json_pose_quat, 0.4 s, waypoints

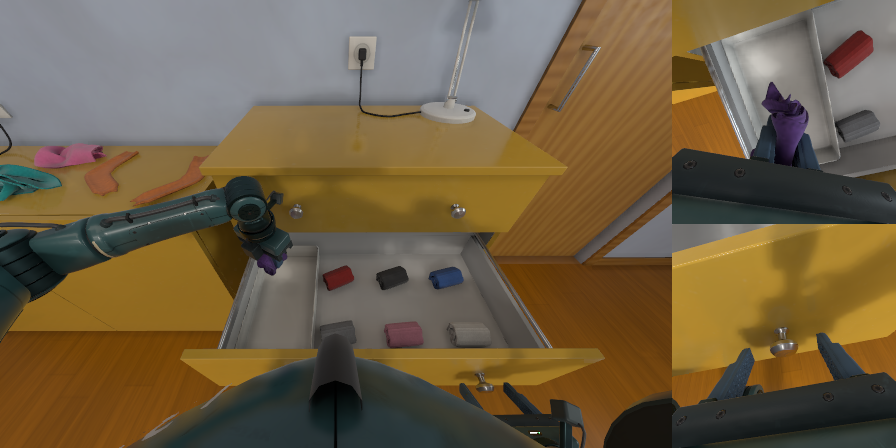R 210 -304 75, 77 0 -64, 1 -100 1, 79. L 450 150 191, 14 -1 -99, -48 -87 -6, 17. Base. Head 0 43. Camera 112 0 627, 73 0 -68, 0 -100 0
{"right": {"position": [0.210, -0.304, 0.075], "rotation": [0.003, 0.905, 0.007, 0.426], "gripper": 0.079}, "left": {"position": [0.450, 0.150, 0.191], "rotation": [0.011, -0.965, 0.251, -0.072], "gripper": 0.017}, "base": [0.000, 0.000, 0.000], "head": [-0.001, 0.752]}

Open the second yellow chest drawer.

{"right": {"position": [0.205, -0.304, 0.076]}, "left": {"position": [0.475, 0.153, 0.078], "rotation": [0.004, -0.987, 0.025, -0.158], "gripper": 0.014}, "head": [0.000, 0.752]}
